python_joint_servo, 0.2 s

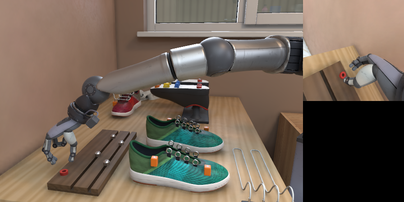R joints 95 7 -62 49 81 -37 -23, 624 -474 66, -1 0 -100, 80 -61 -1, 29, tips 12 18 105, 20 60 105, 5 60 105, -8 34 55. Torso joints 743. Base. Camera 855 112 382, -66 -70 -27, -73 68 0
arm.servo_j([1.654, 0.128, -1.075, 0.861, 1.408, -0.640, -0.403])
arm.gripper.move(0.029)
arm.move_thumb(0.012, 0.018, 0.105)
arm.move_index(0.020, 0.060, 0.105)
arm.move_middle(0.005, 0.060, 0.105)
arm.move_ring(-0.008, 0.034, 0.055)
torso.move(0.743)
base.move(0.000, 0.000, 0.000)

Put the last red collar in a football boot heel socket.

arm.servo_j([1.648, 0.139, -1.062, 0.850, 1.418, -0.629, -0.421])
arm.gripper.move(0.030)
arm.move_thumb(0.012, 0.019, 0.105)
arm.move_ring(-0.008, 0.034, 0.054)
